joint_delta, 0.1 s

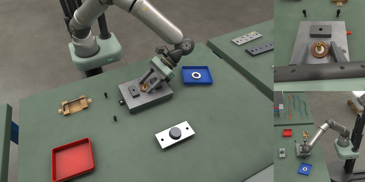R joints -27 44 11 77 -52 94 -47, 575 167 917, 10 -80 -59, -99 -13 0, 52. Torso joints 406. Camera 990 -27 1443, -59 22 -77, 39 92 -4

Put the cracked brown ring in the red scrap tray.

R500500500500500500500485
